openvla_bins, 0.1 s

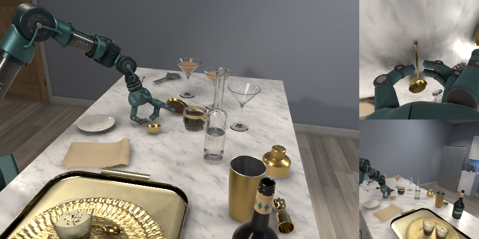R -126 5 1341, 33 87 37, 88 -43 22, 15, tips 0 -18 128, 35 103 129, 12 16 131, -12 16 131, -35 102 130. Camera 645, 3 -89 -46

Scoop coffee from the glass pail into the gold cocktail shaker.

128 128 128 128 128 128 31 128 128 128 128 128 128 128 128 128 128 128 128 128 128 128
